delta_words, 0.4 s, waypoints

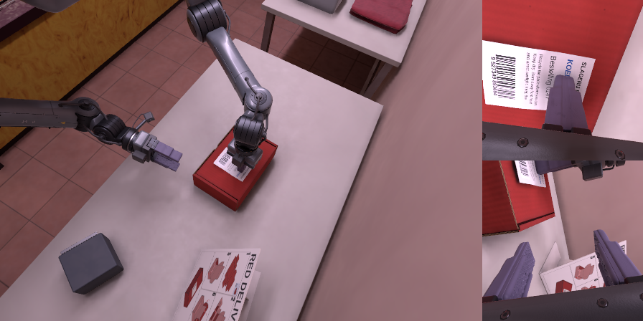R -127 775 418, 91 23 -34, 20 -97 -12, 70. L 76 839 441, 0 100 0, 83 0 -55, 0. Base. Camera 1732, 8 87 48, 100 -9 0

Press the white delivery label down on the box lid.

R left 26 up 12 near 24 tipaway 0 L left 1 down 4 away 1 tipaway 0 B500500500
